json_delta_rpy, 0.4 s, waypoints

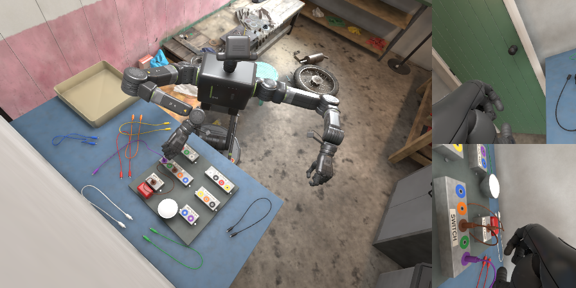R 499 -210 140, 6 -65 -76, 100 2 7, 11, tips 17 28 106, 18 65 108, 6 44 74, -10 41 66, -22 39 60. L 538 435 191, 36 -21 -91, -93 0 -37, 11, tips 17 -29 106, 18 -65 108, 6 -43 74, -10 -40 66, -22 -39 60. Base. Camera 1012 -33 1103, -53 4 -85, -14 98 13

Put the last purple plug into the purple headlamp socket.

{"right": {"position": {"x": 11.7, "y": -33.3, "z": 15.5}, "rotation": {"roll": 8.9, "pitch": 0.6, "yaw": -15.1}, "grip": 0.12, "thumb": {"thumb_x": 0.1, "thumb_y": 0.0, "thumb_z": 0.0}, "index": {"index_x": 0.0, "index_y": -0.3, "index_z": 0.0}, "middle": {"middle_x": -0.4, "middle_y": -0.1, "middle_z": -0.6}, "ring": {"ring_x": 0.0, "ring_y": 0.0, "ring_z": -0.5}, "little": {"little_x": 0.2, "little_y": 0.0, "little_z": 0.1}}, "left": {"position": {"x": -0.2, "y": 0.1, "z": -0.5}, "thumb": {"thumb_x": -0.1, "thumb_y": 0.4, "thumb_z": -0.2}, "index": {"index_x": -0.1, "index_y": -0.1, "index_z": 0.0}, "middle": {"middle_x": 0.0, "middle_y": 0.0, "middle_z": 0.1}, "ring": {"ring_x": 0.0, "ring_y": -0.1, "ring_z": 0.4}, "little": {"little_x": 0.3, "little_y": -0.2, "little_z": 0.7}}, "base": {"forward": 0.0, "left": 0.1, "turn_left": 0.0}}
